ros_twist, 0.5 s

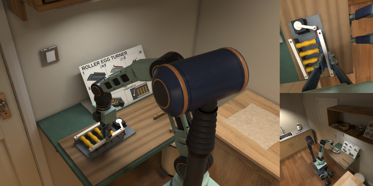R 449 115 97, 1 -1 -100, -99 -12 0, 13. Camera -390 561 1030, 64 -49 -59, -60 -80 1

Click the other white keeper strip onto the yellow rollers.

twist: {linear: {x: 0.000, y: 0.001, z: -0.029}, angular: {x: 0.00, y: 0.00, z: 0.00}}
gripper: {position: 0.007}
